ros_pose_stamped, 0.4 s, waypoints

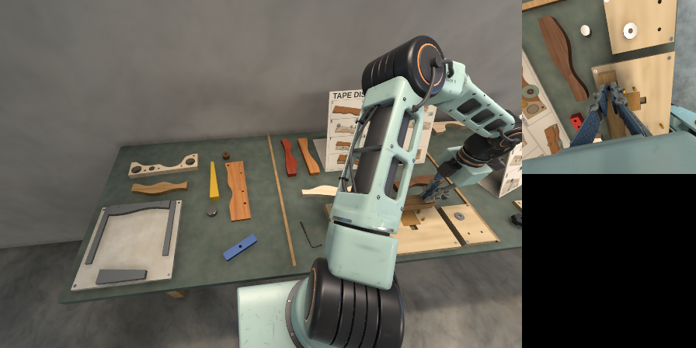R 323 -464 77, 1 -1 -100, -100 -7 -1, 8. Base. Camera -5 127 681, 62 -7 -78, -11 -99 0
pose: {position: {x: 0.3231, y: -0.4637, z: 0.0773}, orientation: {x: -0.731, y: 0.682, z: -0.009, w: 0.001}}
gripper: {position: 0.0079}
base: {forward: 0.0000, left: 0.0000, turn_left: 0.000}

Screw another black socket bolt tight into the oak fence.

pose: {position: {x: 0.3242, y: -0.4636, z: 0.0755}, orientation: {x: -0.734, y: 0.679, z: -0.008, w: 0.004}}
gripper: {position: 0.0210}
base: {forward: 0.0001, left: -0.0002, turn_left: 0.000}
